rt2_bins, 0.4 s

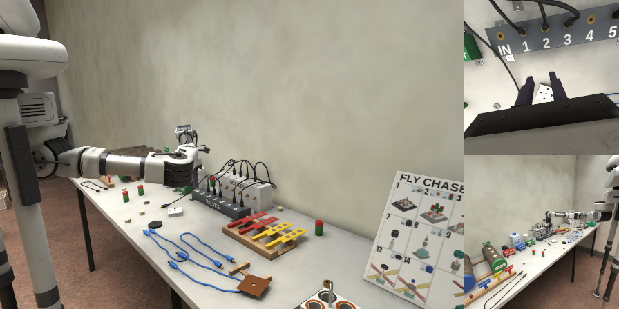R 761 -57 108, 9 -2 -100, -22 -97 0, 32. Base. Camera -138 -900 504, 80 56 -22, 57 -82 -4

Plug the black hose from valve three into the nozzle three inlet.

0 125 151 128 141 181 110 182 128 128 128
